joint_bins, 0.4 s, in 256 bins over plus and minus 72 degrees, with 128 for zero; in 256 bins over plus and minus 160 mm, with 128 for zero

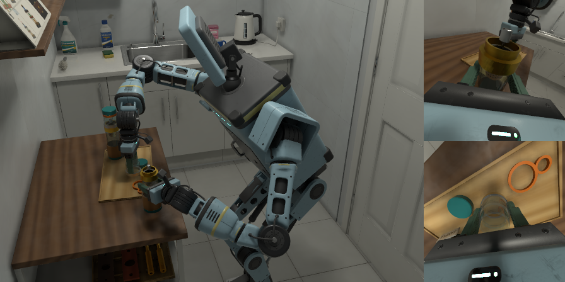R joints 141 39 -119 109 -82 69 -86, 492 -191 54, 0 1 -100, 48 88 1, 58. L joints 59 39 -40 118 -90 35 -39, 486 32 107, 29 -94 -15, -96 -30 -1, 58. Torso joints 323. Base. Camera 776 1268 939, -35 -81 -47, -91 41 -2

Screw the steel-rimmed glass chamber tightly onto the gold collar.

138 118 141 123 143 142 90 107 128 128 128 128 128 128 128 109 128 128 128 128
